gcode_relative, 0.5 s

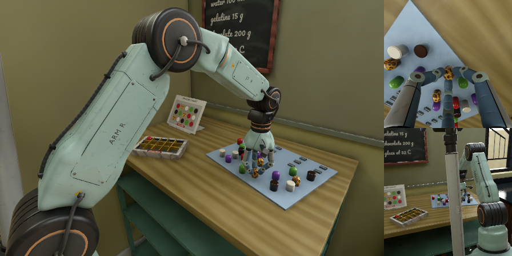R 518 -80 53, 0 0 -100, -14 99 0, 19, tips 0 -15 147, 16 10 147, -16 10 147. Base. Camera -34 -344 454, 64 67 -39, 71 -70 -3

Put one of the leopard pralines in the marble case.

G91 G1 X-10.6 Y73.2 Z56.2 A0.0 B-0.2 C0.5 S3.9
